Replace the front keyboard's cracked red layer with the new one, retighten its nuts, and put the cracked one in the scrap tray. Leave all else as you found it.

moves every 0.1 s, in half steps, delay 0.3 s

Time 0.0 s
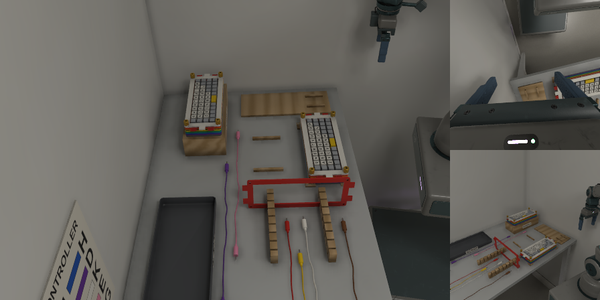C543 R605696558500600500480501402110e669611503

hold
R500496500
R500486500e500486500
R500472500e500470500
R500460500e500460500
R500450500e502458498
R500448500e502458498
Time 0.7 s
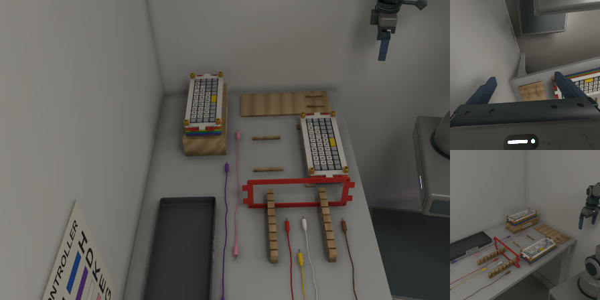C543 R605692558500600501480501402110e669608503

R500452500e502458500
R500458500e500458500
R500460500e500458500
R500460500e498458500
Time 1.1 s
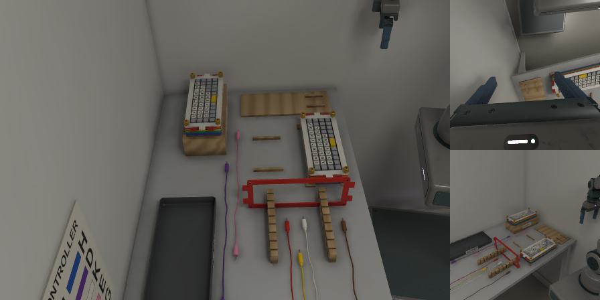C543 R605682558500600501480501402110e669599503

R500460500e498458500
R500460500e500458500
R500460500e500458502
R500458500e500458500
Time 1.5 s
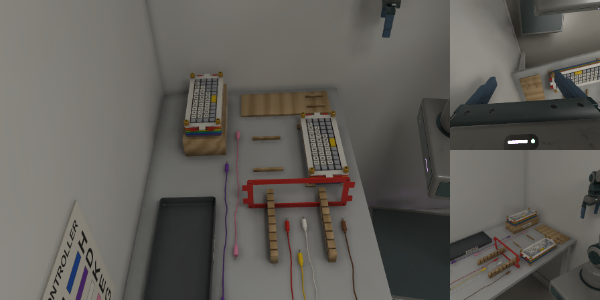C543 R605673558500600501480501402110e669590503

R500460500e500458500
R500468500e498458502
R500480500e496466501
hold
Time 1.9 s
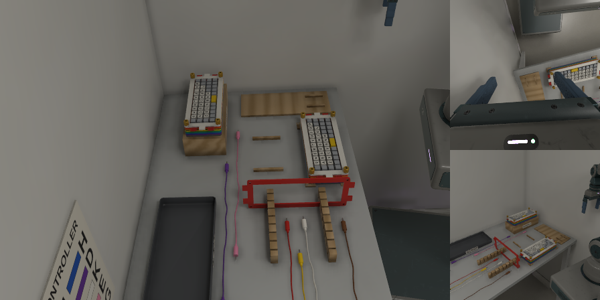C543 R605664558500600500480501402110e669581503

hold
hold
hold
hold
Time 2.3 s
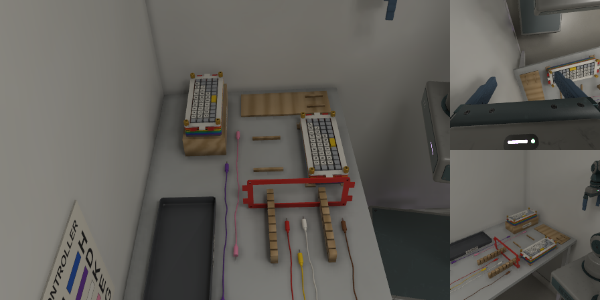C543 R605662558500600500480500402110e668576503

R481506491501500506460
R458514482502500510460
R434524470504500517460
R413532459505500523460
R402536453506500527465
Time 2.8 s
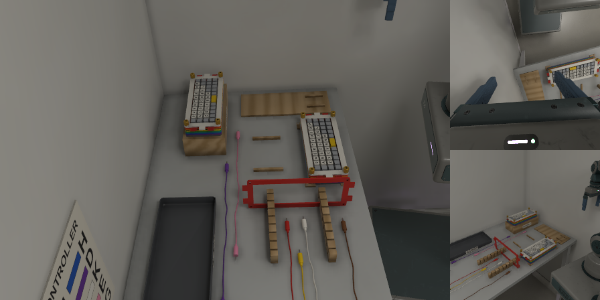C543 R603663557497600501480500402083e668576503

R398536452506500529500
R396536452505500531500
R396536452505500531500
R402534453506500529500
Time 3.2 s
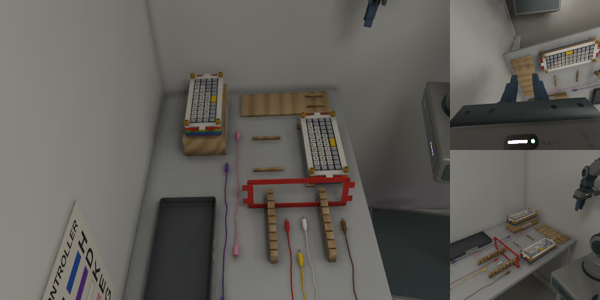C543 R584670548481598504480501402027e663576504

R408530456506500527500
R428524465505500521500
R451518476504500515500
R475508488501500508500
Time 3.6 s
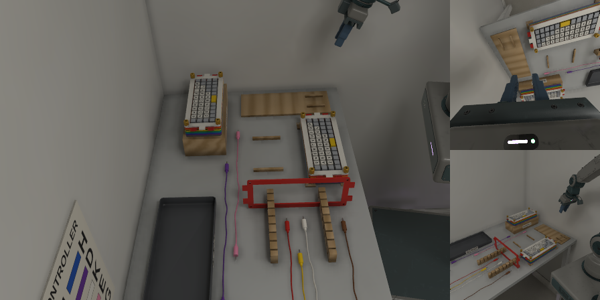C543 R563677538461592508480500402027e653576505

hold
hold
hold
B500500501
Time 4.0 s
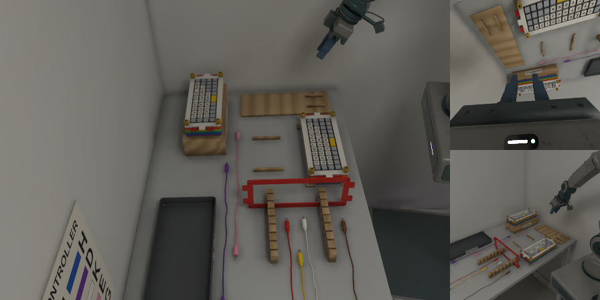C543 R554680533453588510480500402027e648576505

B504500510
B510500525
R496500499 B518501544
B523501558
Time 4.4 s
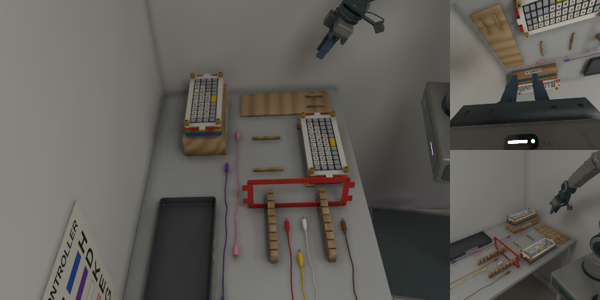C543 R554680533453588509480500402027e648576505

R498502498 B526502566
B527502566
R500500498 B525502562
B521501550
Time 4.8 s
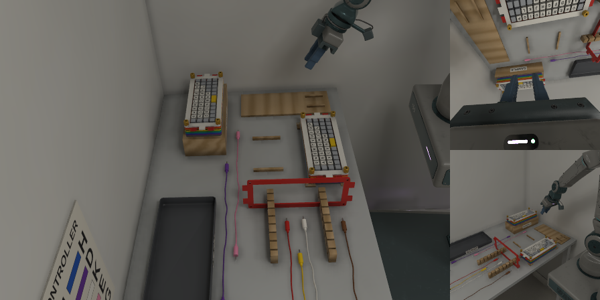C543 R540680515452588502496500400027e638576502

B515501536
R502498502 B508500519
hold
R501498504
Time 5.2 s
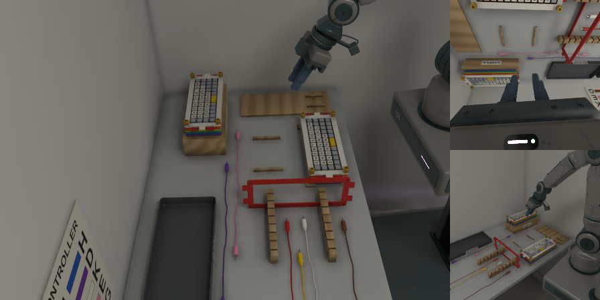C543 R530680495452588494512500401027e629576498

hold
hold
hold
R502500500500502500500
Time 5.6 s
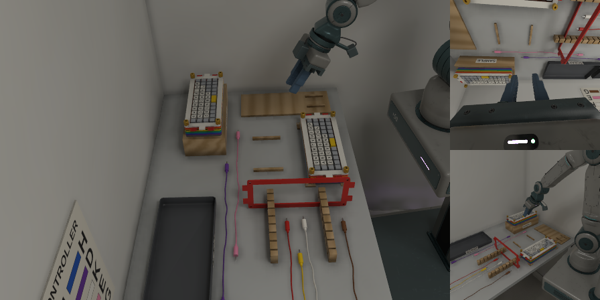C543 R530680494452588494513500401027e628576498

R507506497500514498500
R511512494499528494500
R515518492499538494500
R519520493499546494500
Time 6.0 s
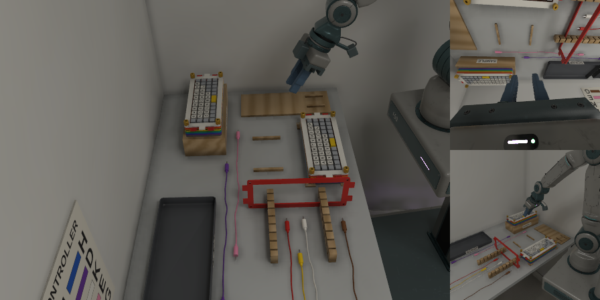C543 R530681494453588496509500400027e629576498

R522520491499548492500
R526524490498560490500
R532530487496572489500
R537534483494582489500
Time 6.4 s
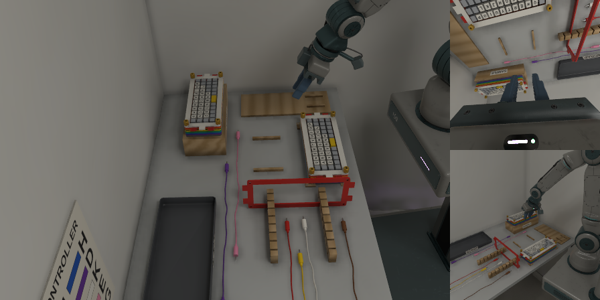C543 R534685492458590509478500402027e627577496

R539536482492588489500
R539536480489590490500
R542538476487592492500
R542538474484594496500
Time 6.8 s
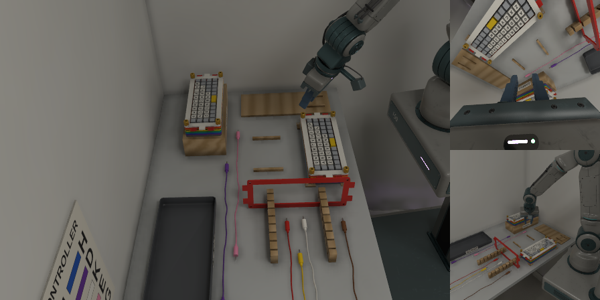C543 R542692489476594525428500431027e619578490

R543538472484594498500
R543538470484596500500
R541540470484598502500
R539540469485600506500
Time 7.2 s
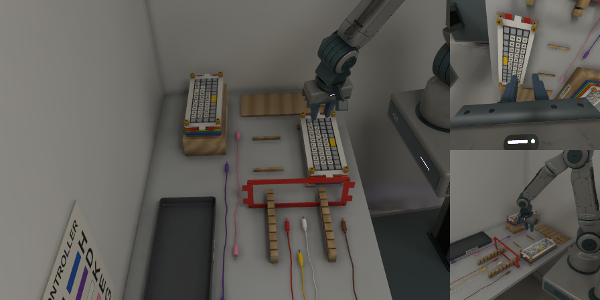C543 R549699484495597525401499484027e614580486

R539540468485600508500
R539540468486602510500
R535542469490602513500
R530554472492592513500e492510460
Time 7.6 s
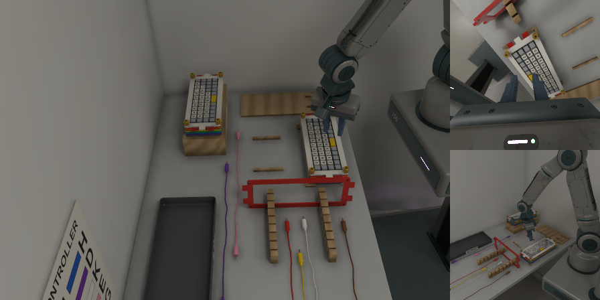C543 R559709476507599510421500561027e609582483

R526570476494576513500e475524438
R516570486499548508500e464530442
R507556497501520504500e459530461
R500532502e470518481
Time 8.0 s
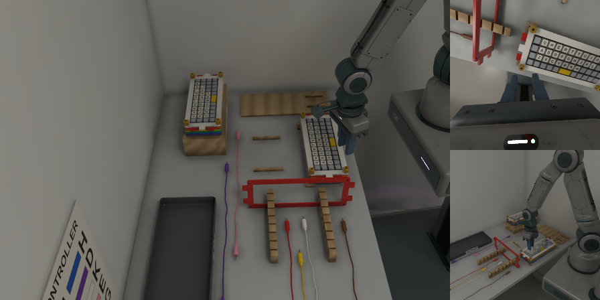C543 R566721470501600500477501597027e607584474

R500512502e487508494
hold
hold
R500512498
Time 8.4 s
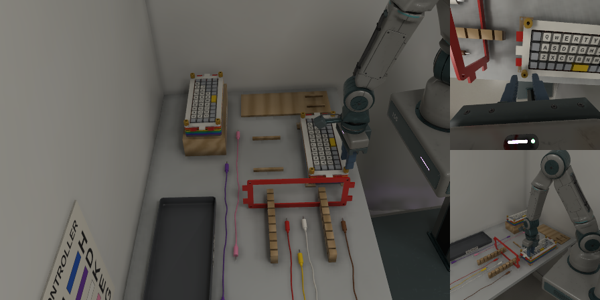C543 R567729470500600500486500599027e601589469

R500526498e474518488
R500532500e470520487
R502528500
R502516502
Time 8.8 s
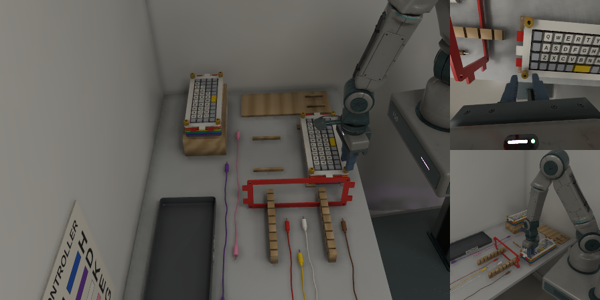C543 R567732470500600500486500599027e598590468

hold
hold
hold
R500500500500494500473
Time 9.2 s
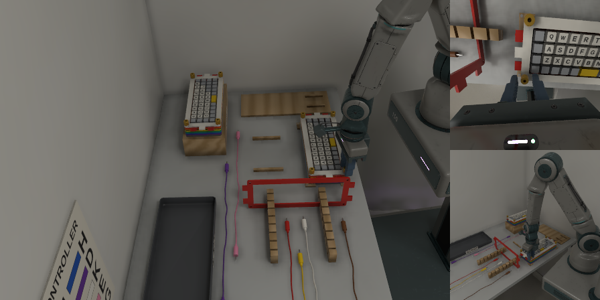C543 R567735470500600500486500599027e594593467

R500500500500482500500
R500500500500448498500
R500500500500414498500
R500500500500398500500
R500500500500394500500
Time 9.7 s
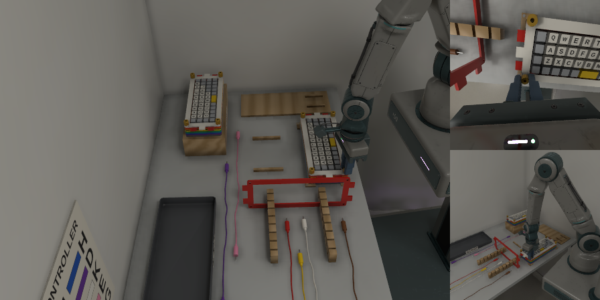C543 R567735470500600500475500597013e593593469

R500500498500394498500
R500500498500394498500
R500500498500394500500
R500500498500394500500
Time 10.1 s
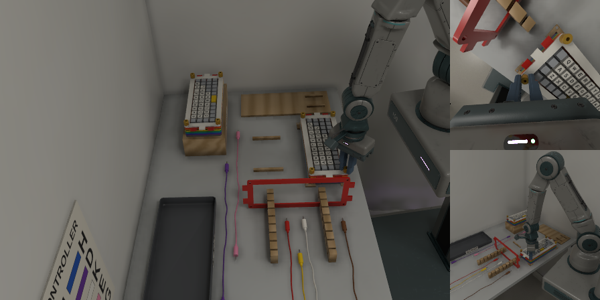C543 R567735470500600500416500554013e591592474

R500500498500394498500
R502500498500396498500
R502500498500396498500
R502502498500394498500e487502530
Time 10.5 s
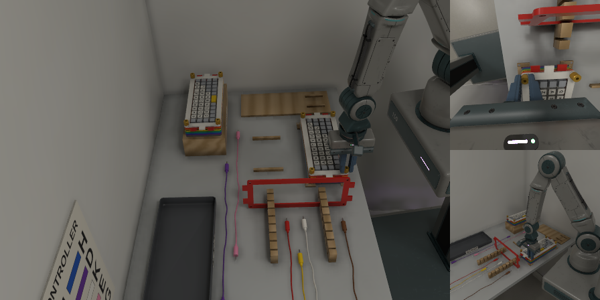C543 R567735470500600500401500488013e590592477

R503502496500394498500
R503502496498394498500
R505502497498394498500
R505502497500394498500
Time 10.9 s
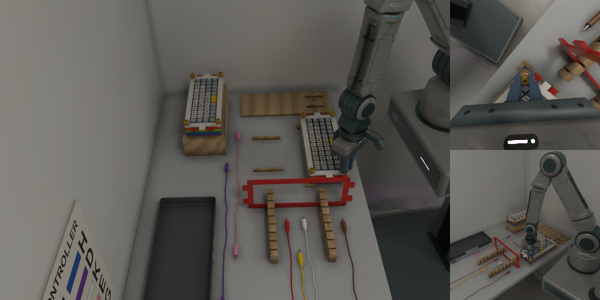C543 R567735470499600500446500416013e588592483

R504502499500396498500
R504502499500396498500
R504502499500394498500
R506502499500394498500
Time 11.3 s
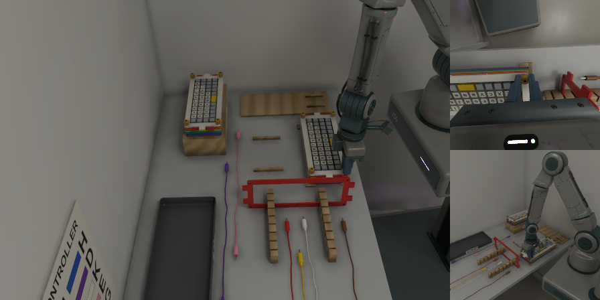C543 R567735470499600500522500402013e586592489

R506502499500394498500
R506502499501394496500
R506502499501396496500
R506502499500396498500
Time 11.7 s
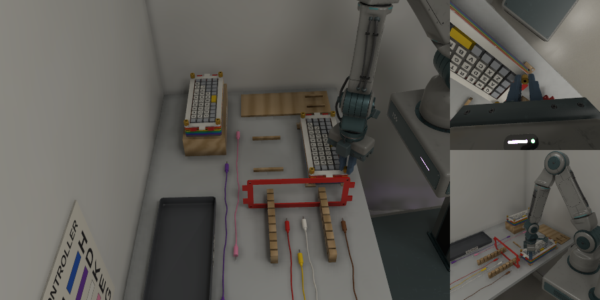C543 R567735470499600500579501439013e584593494

R506504499498394498500e479518543
R507504497498394498500
R507504497498394498500
R507504497500394498500
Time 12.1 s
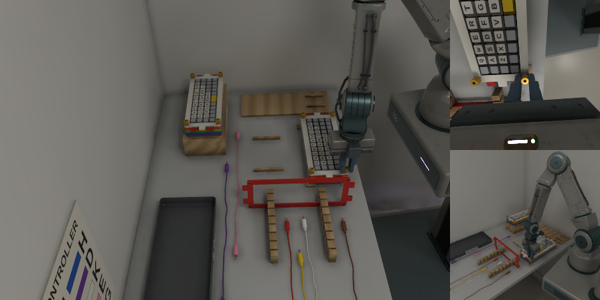C543 R567735470499600500598501522013e580596504

R507504497500394498500
R507504497499394496500e482524542
R507504497499394496500
R507504497498394498500
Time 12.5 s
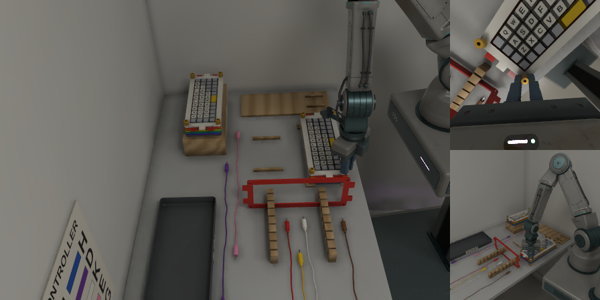C543 R567735470499600500553500585013e578599511

R507504497498394498500
R507504497499402496500e483526532
R507504497499438496500
hold
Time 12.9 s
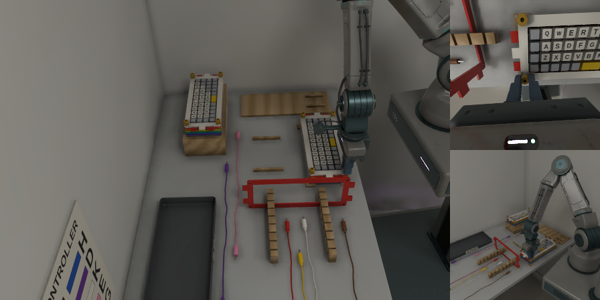C543 R567735470499600500487500599013e576602517

hold
hold
R507504497500506498513
R507504497500518498500
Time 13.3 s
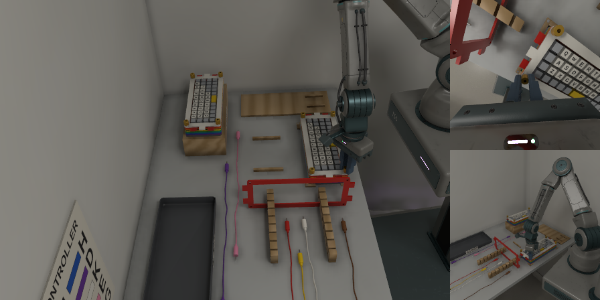C543 R566735470499600500443499582013e574605521

R504504499500554498500
R502500500500588500500e507488481
R500500500500604500500
R500500502500608500500
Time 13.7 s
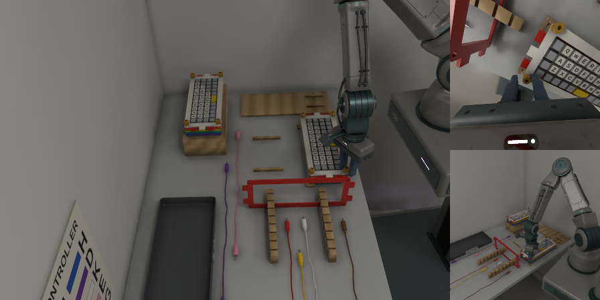C543 R567735469500600500459500591026e574604519

R500500502502608500500
R500498500502606500500
R500500500502606500500e511484469
R500500500500606500500
